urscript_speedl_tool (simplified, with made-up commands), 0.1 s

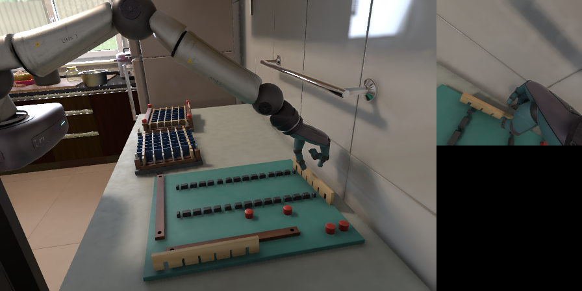R 236 363 669, 9 100 1, 99 -9 8, 18, tips 15 24 124, 16 70 126, 7 44 74, -10 40 66, -21 39 59. Base. Camera 437, -3 40 92, 100 6 0

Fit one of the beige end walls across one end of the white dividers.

speedl(in_tool([-0.001, -0.006, 0.059, 0.00, 0.00, 0.00]), a=5)
rq_move(228)
set_thumb([0.000, 0.000, 0.000])
set_index([0.000, 0.000, 0.000])
set_middle([0.000, 0.000, 0.000])
set_ring([0.000, 0.000, 0.000])
set_little([0.000, 0.000, 0.000])
set_base([0.000, 0.000, 0.00])
